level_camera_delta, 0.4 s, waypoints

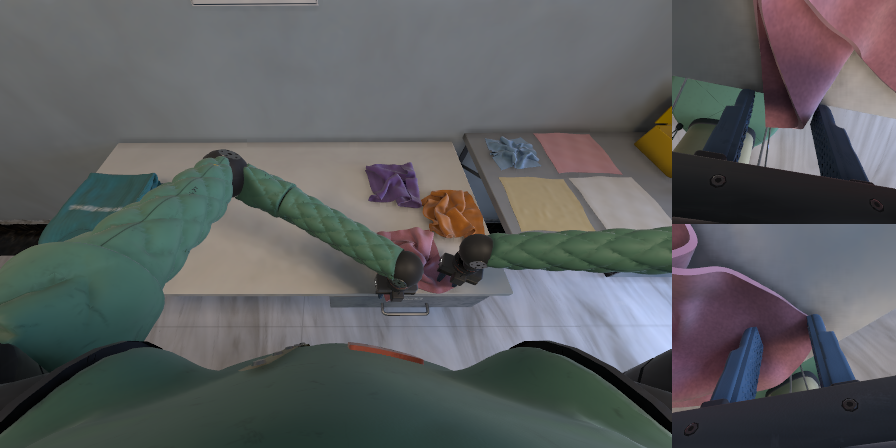R 360 762 283, 0 100 0, 91 0 -41, 37. L 166 764 238, 0 100 1, 100 0 -2, 47. Base. Head 0 56. Camera 1579, 0 83 55, 100 0 0

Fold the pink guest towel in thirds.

R493503503500500500489 L500501501500500500480 B500500500 E500500
